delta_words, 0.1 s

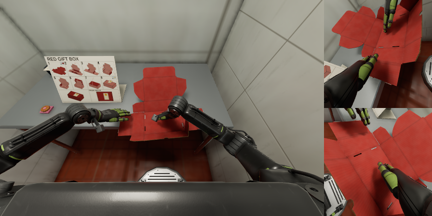R 41 568 285, 17 93 -32, -44 37 82, 30, tips 55 104 74, 26 143 97, 4 154 102, -18 145 97, -40 123 85. L -264 561 285, -8 99 -10, -62 -13 -77, 29, tips 56 -104 74, 27 -144 97, 4 -153 102, -18 -145 98, -40 -124 84. Base. Head 0 54. Camera 1406, 0 81 59, 100 0 0

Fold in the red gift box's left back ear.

R left 1 down 27 near 5 tipaway 0 close 1t500500500i500500500r500500500l500499500 L left 3 near 1 tipaway 0 open 1t500500500i500501501m500500500r500501501l500500500 B500500500
